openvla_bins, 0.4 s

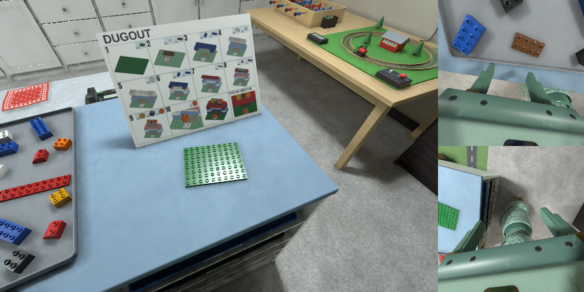R 329 21 186, 0 67 75, 75 49 -44, 110. L -507 271 280, 0 67 74, 94 -25 23, 62. Base. Head 2 48. Camera 449, 0 -67 -75

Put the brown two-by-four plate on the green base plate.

128 128 128 128 128 128 255 128 128 128 128 128 128 144 126 142 106 128 128
